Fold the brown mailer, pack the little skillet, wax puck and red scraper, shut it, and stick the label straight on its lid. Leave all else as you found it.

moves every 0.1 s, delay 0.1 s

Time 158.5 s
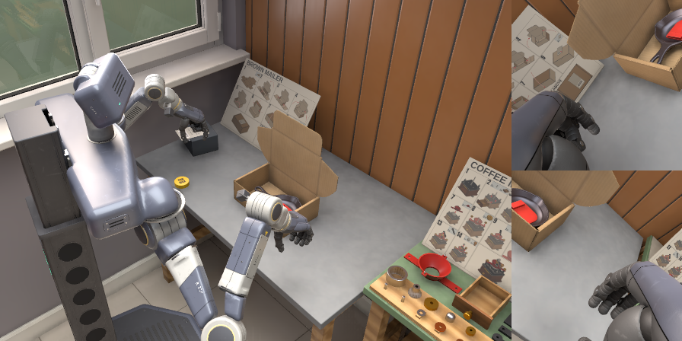C537 R528742492500600499569500572035t515522624i521571626m504572626r487572621l473575609e489738414 L452742616500600500404500472031t515485625i515421626m507457574r490460566l479461559e370743613

B503464544
B504459550
B503462546
B502473533
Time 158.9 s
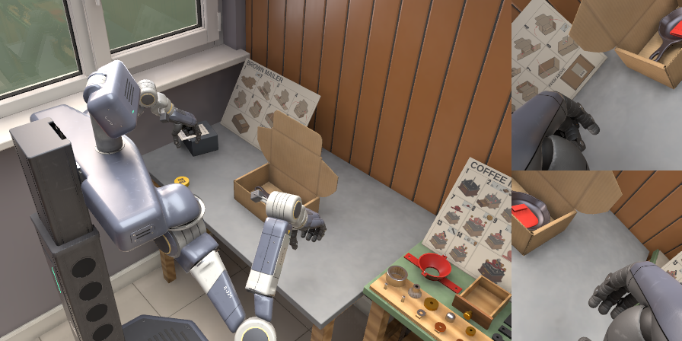C537 R539742494500600500559500581035t515522624i521571626m504572626r487572621l473575609e511738414 L446741607500600501409500459031t515485625i515421626m507457574r490460566l479461559e365743593

L497501502 B501489515
hold
hold
hold
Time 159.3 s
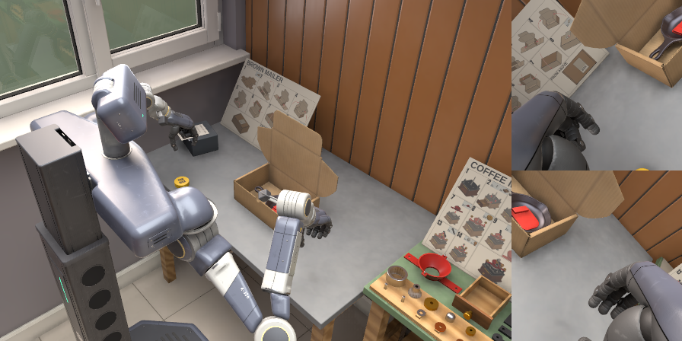C537 R539742497500600499556500583035t515522624i521571626m504572626r487572622l473575609e515738414 L444742607500600500410500456031t515485625i515421626m507457574r490460566l479461559e364743590

hold
hold
hold
hold
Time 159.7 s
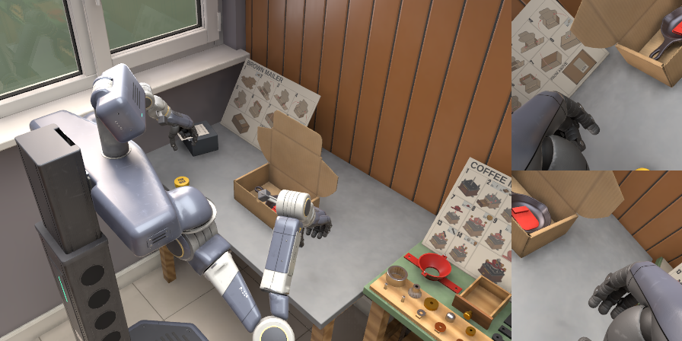C537 R540742496500600500556500583035t515522624i521571626m504572626r487572622l473575609e514738414 L444741606500600500410500456031t515485625i515421626m507457574r490460566l479461559e364743590

L497506501500508500500t500502500i500498500
L495512501500515500500t500504500i500497500
L495513501500518499500t500504500i500496500
L495513501500518500500t500503500
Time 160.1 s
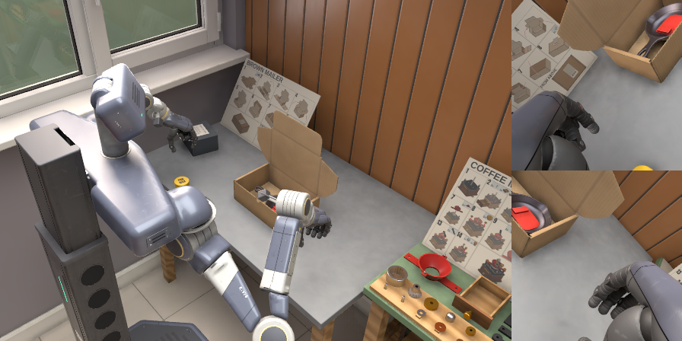C537 R540742496500600500556500583035t515522624i521571626m504572626r487572622l473575609e514738414 L443746606500600500403500474036t515488625i515418626m507457574r490460566l479461559e363747586

L494514501500518500500t500504500i500497500
L494514502500518500500t500504500i500496500
L495513502500517500500t500504500i500496500
L495514501500517500500t500504500i500495500e498501498
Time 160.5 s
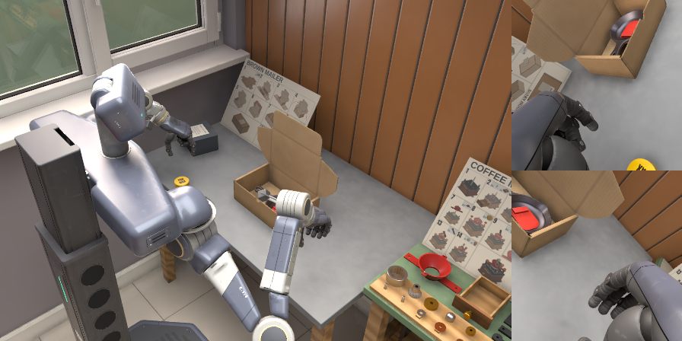C537 R540742496500600500556500583035t515522624i521571626m504572626r487572621l473575609e514738414 L441752607500600500400500501042t515493625i515414626m507457574r490460566l479461559e363749583

L495515501500518500500t500504500
L494516501500518500500t500504500i500496500
L495521501500516500500
L496525501500513500500
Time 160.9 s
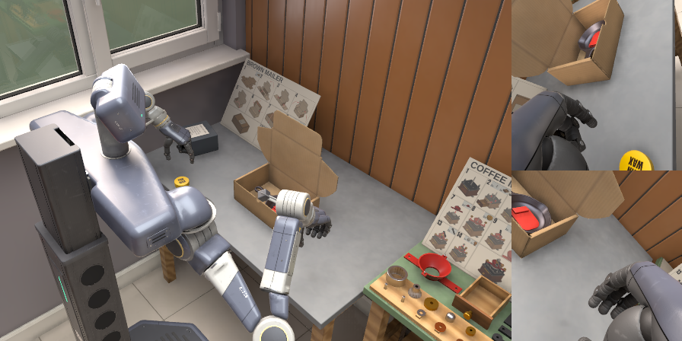C537 R540742496500600500556500583035t515522624i521571626m504572626r487572622l473575609e515738414 L439760608500600500404500528049t515497625i515409626m507457574r490460566l479461559e363751582

L497517500500508500500
hold
hold
hold
hold
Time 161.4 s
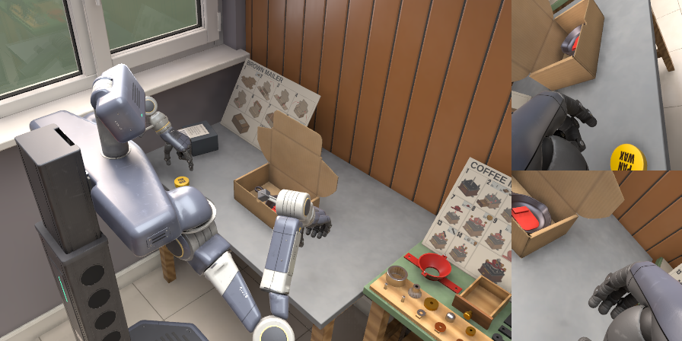C537 R540742496500600500556500583035t515522624i521571626m504572626r487572622l473575609e515738414 L438765608500600500406500535050t515497625i515409626m507457574r490460566l479461559e363752580

L500516500
L500533500e501513483
L499535499500499501500e501513482
L499530499e502511484
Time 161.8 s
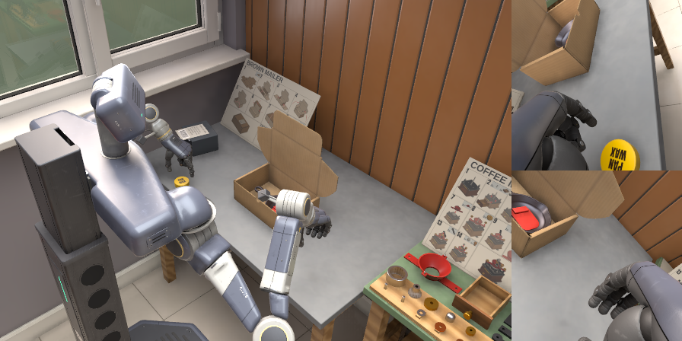C537 R540742496500600500556500583035t515522624i521571626m504572626r487572621l473575609e514738414 L438776608500600499406500534050t515497625i515409626m507457574r490460566l479461559e364756575

L500523499501500500500e502509488
L499515500
L499507500
hold
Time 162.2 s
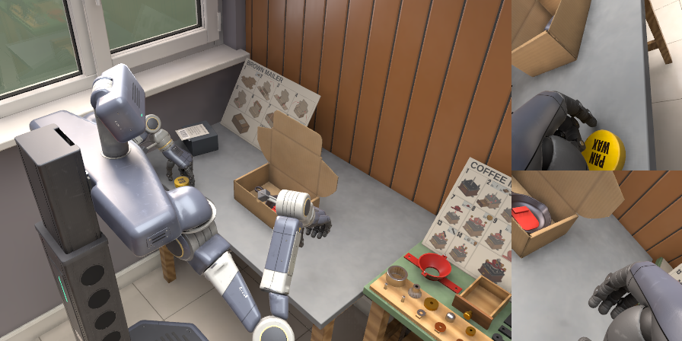C537 R540742496500600500556500583035t515522624i521571626m504572626r487572622l473575609e514738414 L438783608499600500406499534050t515497625i515409626m507457574r490460566l479461559e364759571

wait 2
Lt500496500i500502500
hold
Li500502500
Lt500496500i500502500
hold
Lt500497500i500502500
Lt500497500i500502500
Lt500497500i500502500
Lt500497500i500503500
Lt500497500
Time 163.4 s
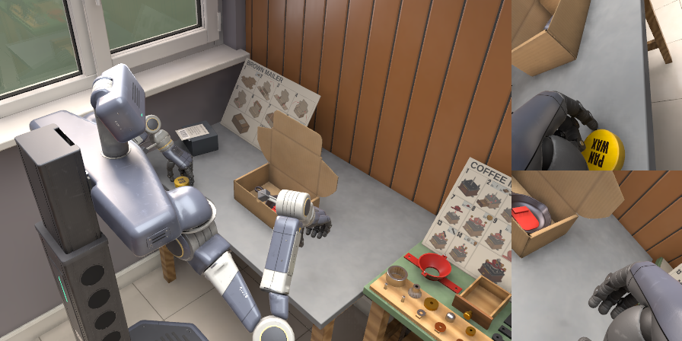C537 R540742496500600500556500583035t515522624i521571626m504572626r487572622l473575609e514738414 L438783608499600500406499534037t515488625i515415626m507457574r490460566l479461559e364759571

Lt500497500i500502500
Lt500497500i500503500
Lt500497500
Lt500497500i500503500
Lt500497500i500504500
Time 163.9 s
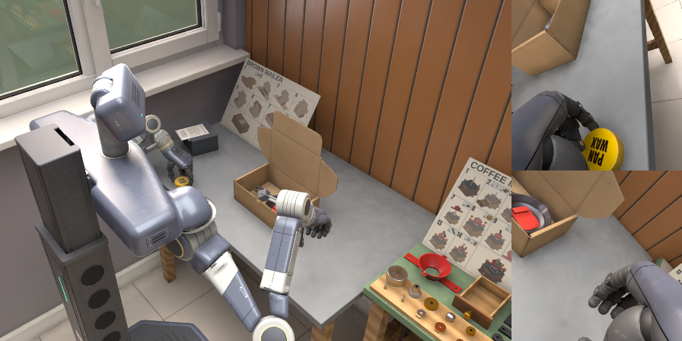C537 R540742496500600500556500583035t515522624i521571626m504572626r487572621l473575609e514738414 L438783608499600500406499534032t515484625i515418626m507457574r490460566l479461559e364759571

Lt501501500
Lt501497499i500503499
Lt501487498i501511499m500500497r500499498l500500498
Lt501478496i502518497r500500497
Lt501479496i502520497m500500497r500500497l501500497
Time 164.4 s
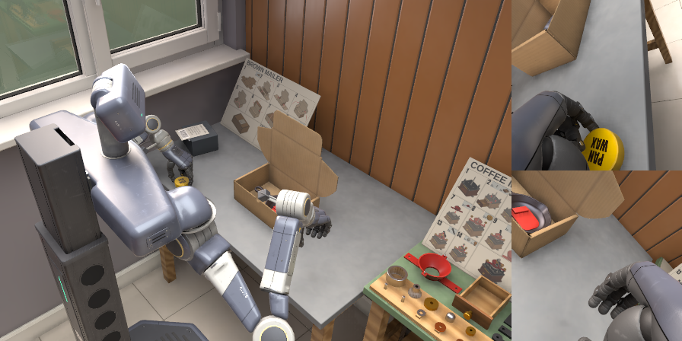C537 R540742496500600500556500583035t515522624i521571626m504572626r487572622l473575609e514738414 L438783608499600500406499534029t515483624i515420625m507456572r490460564l479461558e364759571

Lt501478496i502522496m500500497r500500497
Lm500500497r500500497l501499498
Lm500500497r500500497l500500498
Lt502478495m500500497r500500497l500500498
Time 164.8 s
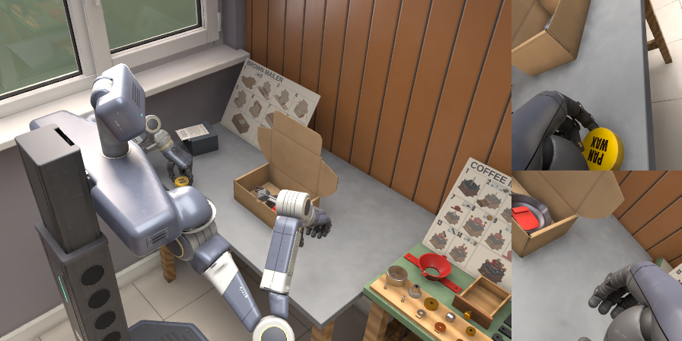C537 R540742496500600500556500583035t515522624i521571626m504572626r487572621l473575609e514738414 L438783608499600500406499534029t515482624i516420625m507456568r490460561l479460555e364759571

hold
L500492499m500500497r500499497l500499498
L499478499
L504469499500499500500
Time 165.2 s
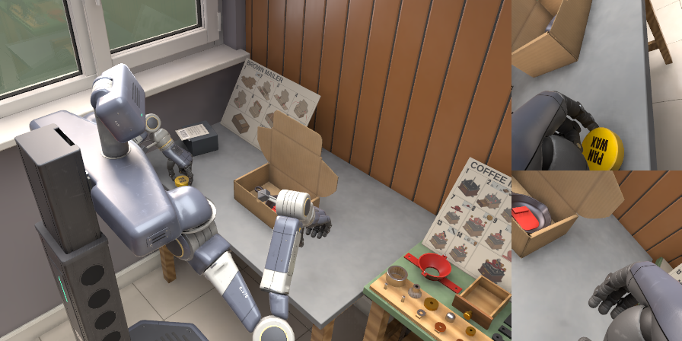C537 R540742496500600500556500583035t515522624i521571626m504572626r487572621l473575609e514738414 L438779608500600500406499534029t515482624i516420625m507456565r490459557l479459552e364758573

L512467499500497500500i502523496m500499498r500499499l500499499
L524471497500493500500
L537478495500490499500e515490523
L545483494500488499500r499499499e520490524
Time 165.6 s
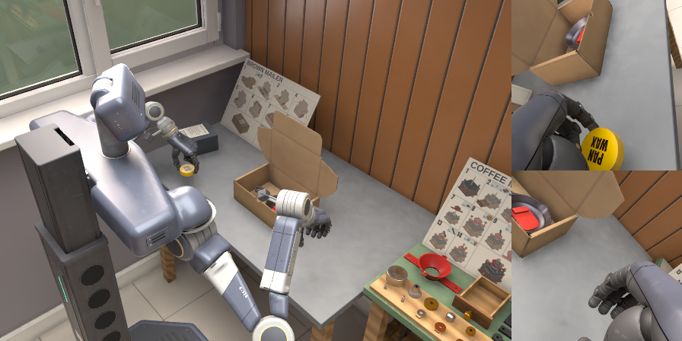C537 R540742496500600500556500583035t515522624i521571626m504572626r487572622l473575609e514738414 L449766607500600500403500525029t515482624i516420625m507455563r490458557l478459551e368753583

L548486494500487500500
L548486494500487500500
L547486494500487499500
L547487491501486499500
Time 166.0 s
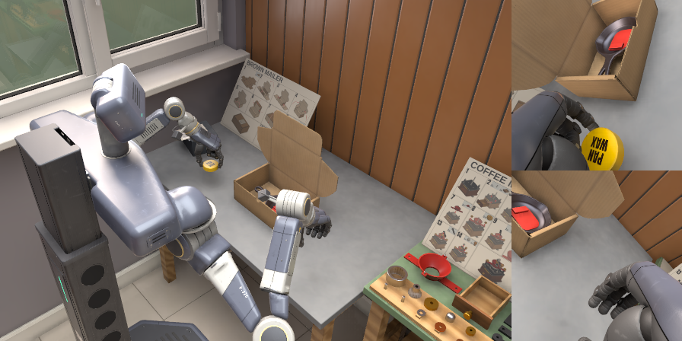C537 R540742496500600500556500583035t515522624i521571626m504572626r487572621l473575609e514738414 L471760604499600499400499505029t515482624i516420625m507455563r490458556l478458551e381748594

L547488488501486499500
L546490484500486499500e538487515
L544493479500486499500e540487511
L542495475501487499500
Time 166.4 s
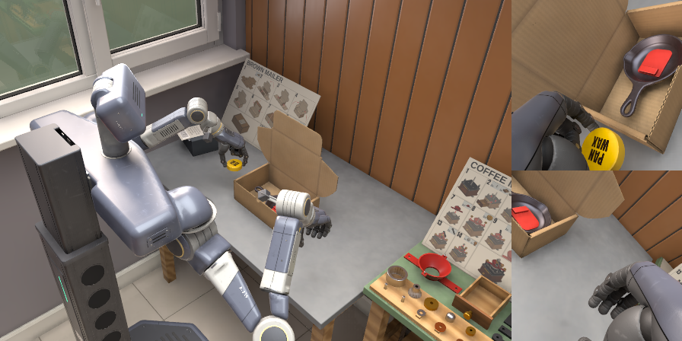C537 R540742496500600500556500583035t515522624i521571626m504572626r487572622l473575609e514738414 L492756597500600499401499484029t515482624i516420625m507455563r490458556l478458551e398743600

L540497471501487499500
L539498469500486500500
L538499468500487500500e547489495
L537499468501487499500e546488491
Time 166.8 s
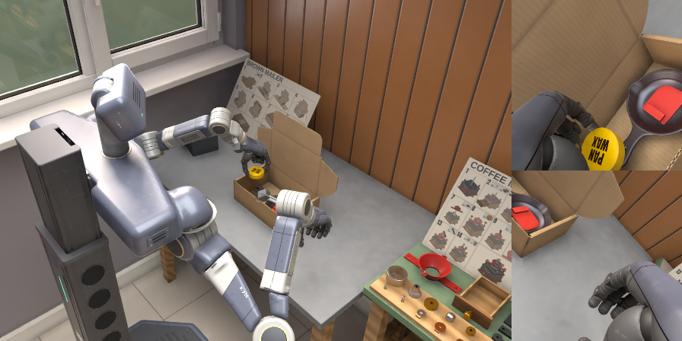C537 R540742496500600500556500583035t515522624i521571626m504572626r487572621l473575609e514738414 L510755584499600500407499464029t515482624i516420625m507455563r490458556l478458551e419738600

L537499467500487499500e548488485
L537499467500487499500e548488480
L537499467500487499500e547487476
L528499475500490499500e534489480
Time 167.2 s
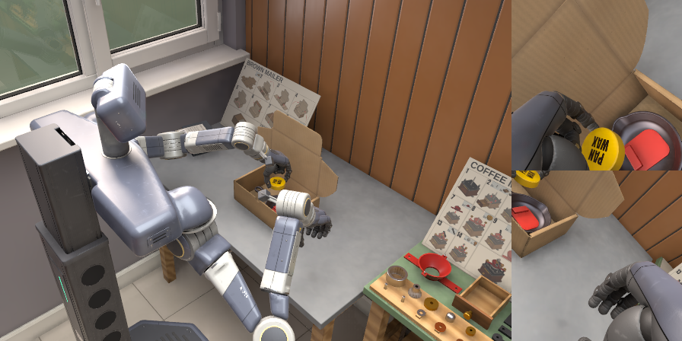C537 R540742496500600500556500583035t515522624i521571626m504572626r487572622l473575609e514738414 L527755569500600500416500446029t515482624i516420625m507455563r490458556l478458551e441733591

L512499489
hold
hold
L498499500
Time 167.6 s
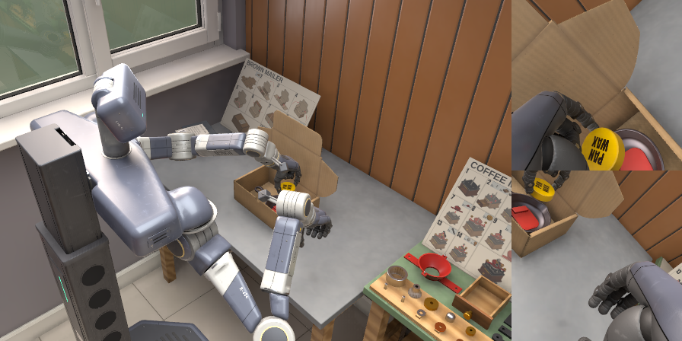C537 R540742496500600500556500583035t515522624i521571626m504572626r487572621l473575609e514738414 L531755566500600500418500443029t515482624i516420625m507455563r490458556l478458551e444731589

hold
L499501500
L501514502500499500500
L502527503
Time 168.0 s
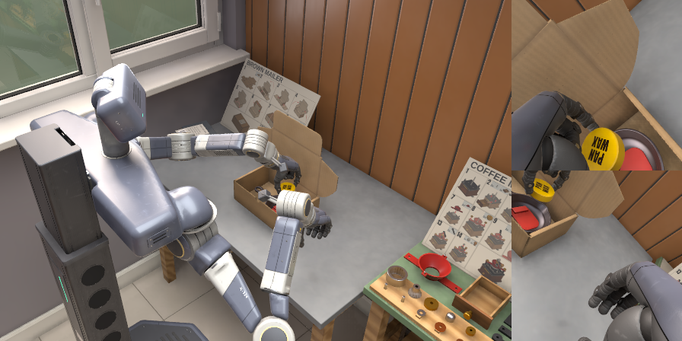C537 R540742496500600500556500583035t515522624i521571626m504572626r487572622l473575609e514738414 L531758567501600500418500442029t515482624i516420625m507455563r490458556l478458551e444732588

L501533502500499500500
L500533501
L499531500e493513497
L498528500e493510498
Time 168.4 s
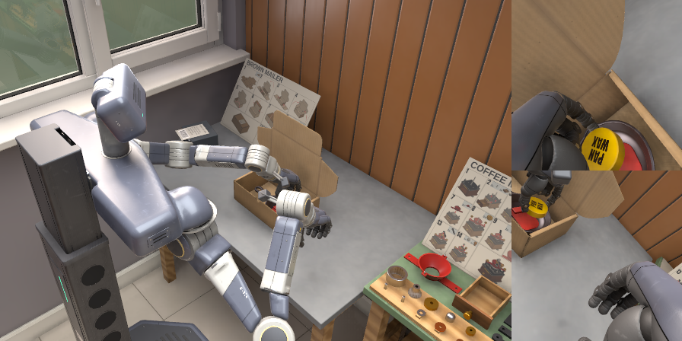C537 R540742496500600500556500583035t515522624i521571626m504572626r487572621l473575609e514738414 L532773567500600500419500442029t515482624i516420625m507455563r490458556l478458551e441739586

L498522500
L499515500t502484497i501517497
L499507500t500494499i500506499
Lt500501500i500499500
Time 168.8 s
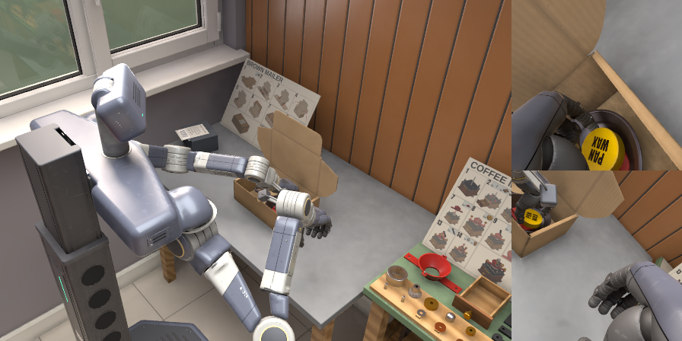C537 R540742496500600500556500583035t515522624i521571626m504572626r487572621l473575609e514738414 L532780567500600500419500442030t515482624i515420625m507455563r490458556l478458551e439742585

Lt500502500i501498500
Lt500503500i501497500
Lt500504500i500496500
Lt500507500i499496500m500501505r500500503l500501502
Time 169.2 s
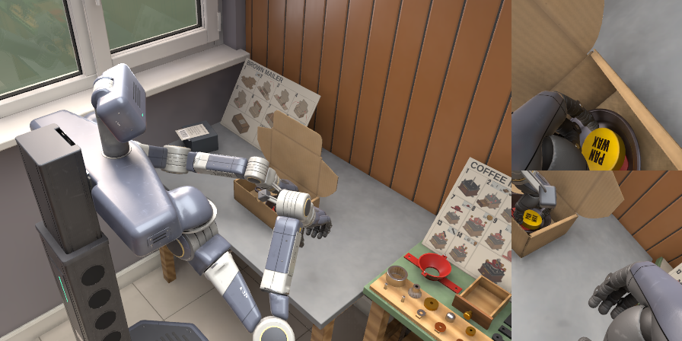C537 R540742496500600500556500583035t515522624i521571626m504572626r487572622l473575609e514738414 L532780567500600500419500442035t515486624i516416625m507455563r490458556l478458551e439742585

Li499499500m500502507r500501504l501502506
Lm500501508r500500505l500501504
Lt500501500m500500506r500500504
Lr500500503l500500502
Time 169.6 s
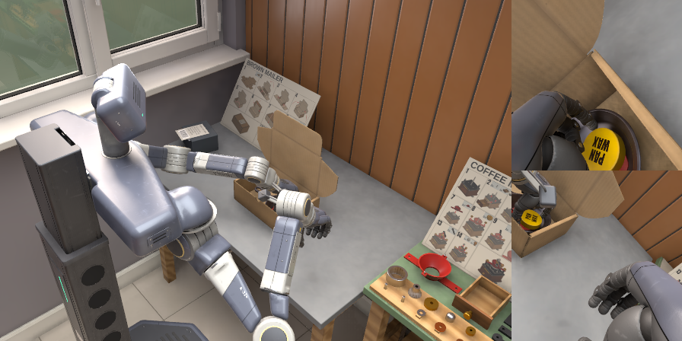C537 R540742496500600500556500583035t515522624i521571626m504572626r487572622l473575609e514738414 L532780567500600500419500442041t515491624i515415625m507457572r490458561l478460556e439742585

Lm500499502
Lr500500502
Ll501500502
Lr500500502
L499496500r500501501
L498477499r500501501l500501501
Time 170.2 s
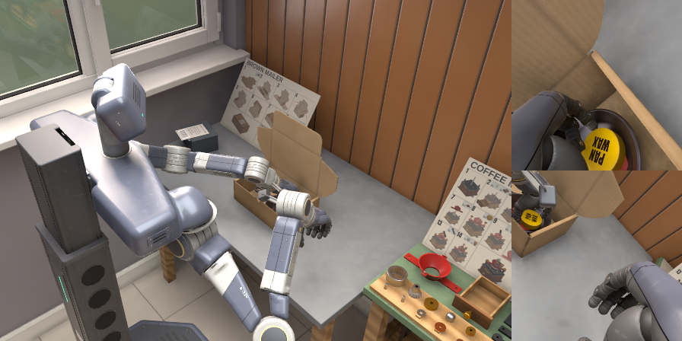C537 R540742496500600500556500583035t515522624i521571626m504572626r487572621l473575609e514738414 L532780567500600500419500442041t515491624i515415625m507456574r490458565l479460559e439742585

L497456499
L495447500r500501501e510477509
L490450502e507477511
L477461509500501500500e493487514
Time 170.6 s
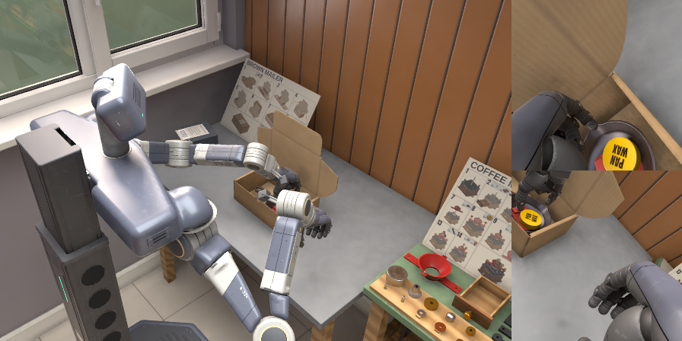C537 R540742496500600500556500583035t515522624i521571626m504572626r487572622l473575609e514738414 L530761567501600500419501442041t515491624i515415625m507456574r490460566l478461560e442734589

L463473515500502500500e478498518
L455484520500503501500
L452491522500503501500
L452493522500503500500
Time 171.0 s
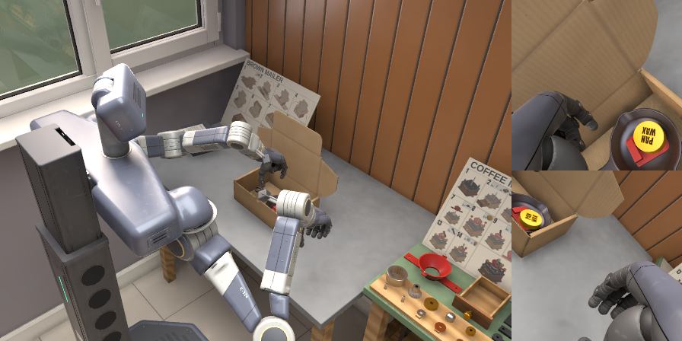C537 R540742496500600500556500583035t515522624i521571626m504572626r487572622l473575609e514738414 L514751574501600500417501444041t515491624i515415625m507456574r490460566l478461560e429735597

L452494522499503501500e456510513
L451495522499503501500e455508510
L451494522500503501500e454510506
L452494522500503501500e455510501
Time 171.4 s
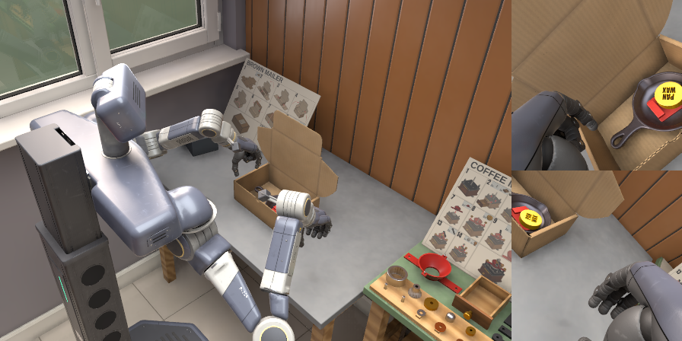C537 R540742496500600500556500583035t515522624i521571626m504572626r487572622l473575609e514738414 L493748584501600500414501448041t515491624i515415625m507456574r490460566l478461560e409740601

L452494522500503501500e454509498
L452494522500503500500e454509494
L452493521500503500500
L452493521500503501500
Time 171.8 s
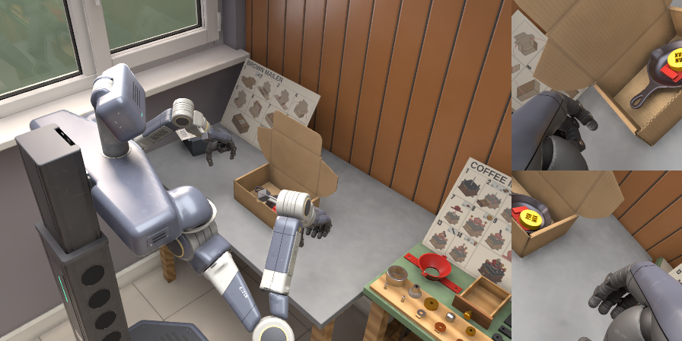C537 R540742496500600500556500583035t515522624i521571626m504572626r487572622l473575609e514738414 L471745593501600500412501452041t515491624i515415625m507456574r490460566l478461560e388745598

L452494522500502501500
L453494522500502501500e457500486
L456494519499503501500e456493487
L472496511e474495491
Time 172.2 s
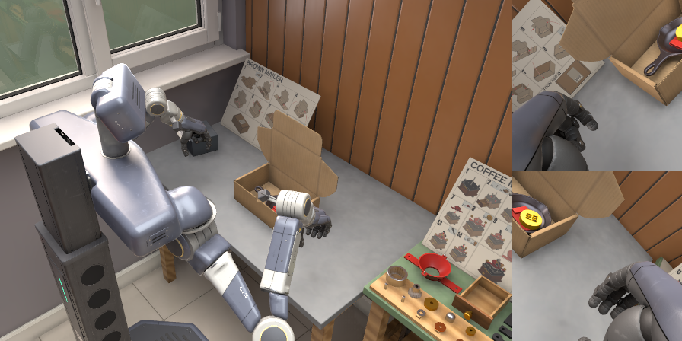C537 R540742496500600500556500583035t515522624i521571626m504572626r487572621l473575609e514738414 L450742603500600500410500456041t515491624i515415625m507456574r490460566l478461560e369745591

L491498504500500500500e493499497
Le500499501
hold
hold
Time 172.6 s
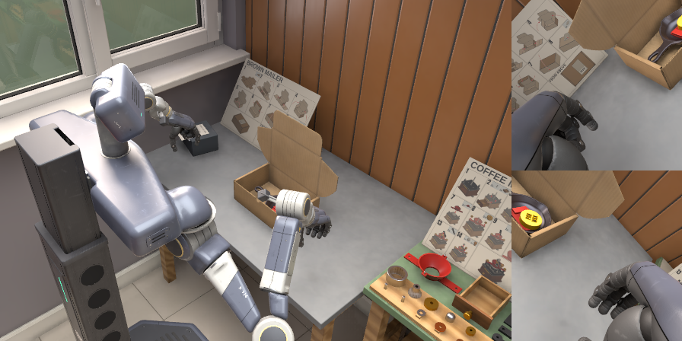C537 R540742496500600500556500583035t515522624i521571626m504572626r487572621l473575609e514738414 L446742605500600500410500457041t515491624i515415625m507456574r490460566l478461560e367745590

hold
Lt505498501i500497500m499500502
Lt530482499i502484498m499501515r500500505l501500501
Lt551458487i506462489m497472546r499493532l500500514
Lt548437468i507455479m498419543r494453553l492477540
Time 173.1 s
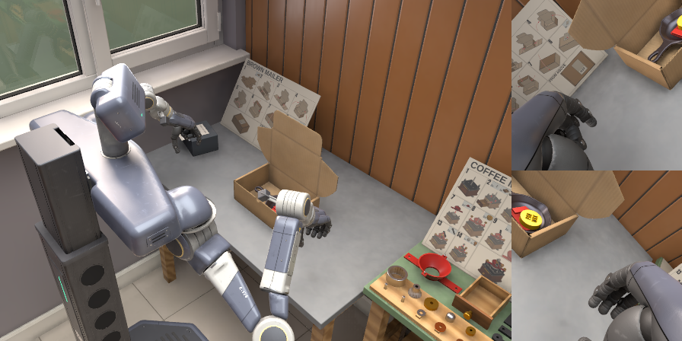C537 R540742496500600500556500583035t515522624i521571626m504572626r487572622l473575609e514738414 L446742605500600500410500457034t546474623i517396623m505454596r489461577l479462564e367745591

Lt518429455i509466480m499399512r493408533l481436536
Lt488443460i506482485m501426485r494410500l480423510
Lt482468478i504492492m501469482l488444487
Lt489489492i502494494m500490491l497475484
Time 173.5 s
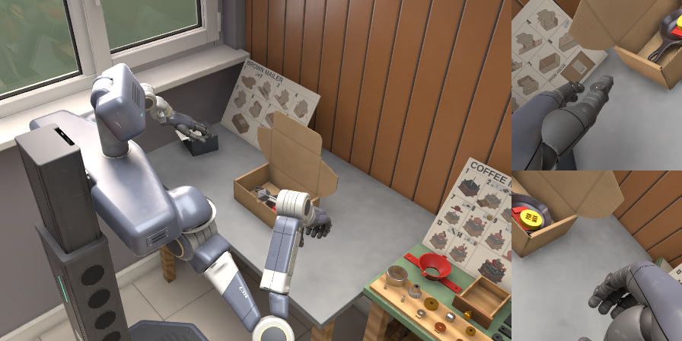C537 R540742496500600500556500583035t515522624i521571626m504572626r487572622l473575609e514738414 L446742605500600500410500457027t561399574i526361601m504353608r483364606l459386593e367745591

Lt495498500i501496496m500493493r500491492l501491492
Rt504502500i500505500m500501500 Lt497499501r500494494l501496496
Rt527514498i501523499m499512502r500505501 L499500499m500498498
Rt547535486i503545492m499542501r499522502l497509499
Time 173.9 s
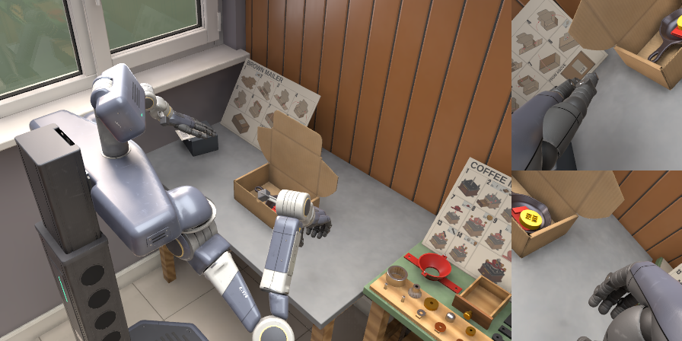C537 R540742496500600500556500583037t524525625i522579626m504575626r487574622l473575609e514738414 L446742605500600500410500457029t556396574i527357597m504347602r483357600l460377585e367745590

Rt546553469i505560476m500562490r498543496l492527493 Lr500501500
Rt520561457i504546474m501557480r496555483l489539483 Lt501501500r500501500
Rt494549463i502522483m501538477r497543480l491535479 Lr499496495
Rt486529477 Lt500501500
